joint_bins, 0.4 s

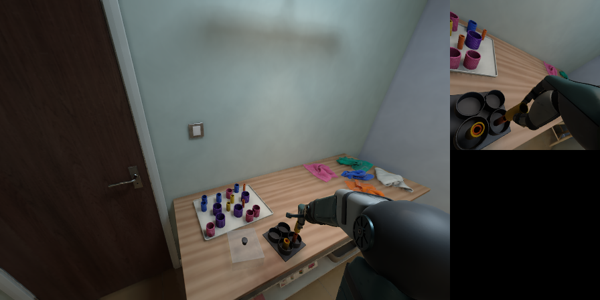R joints 19 9 128 5 0, 516 -144 922, 2 -1 -100, 94 -33 3, 11, tips 16 29 124, 15 64 125, 6 45 64. Torso joints 547. Base. Camera 32 177 1530, 90 4 -44, 4 -100 0

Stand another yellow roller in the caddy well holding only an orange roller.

128 142 131 113 128 0 128 128 128 128 128 128 128 128 128 128 128 128 128
